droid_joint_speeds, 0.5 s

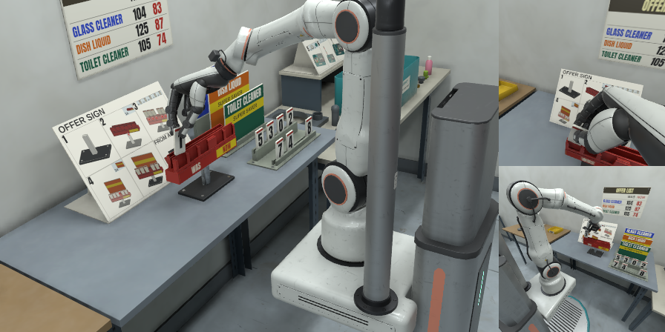R joints 20 -9 121 38 54 -55, 564 6 1072, 7 47 -88, 100 -2 6, 0, tips 21 57 176, 33 78 178, 8 78 177, -14 60 79, -31 59 72. Torso joints 452. Base. Camera -358 980 1626, 52 -72 -46, -83 -55 -7

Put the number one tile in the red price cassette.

[0.00, 0.03, 0.02, 0.05, -0.04, -0.04, 1.00, 0.000, 0.000, 0.000, 0.000, 0.000, 0.000, 0.000, 0.000, 0.000, 0.000, 0.000, 0.000, 0.000, 0.000, 0.000, 0.000, 0.000, 0.000, 0.000]
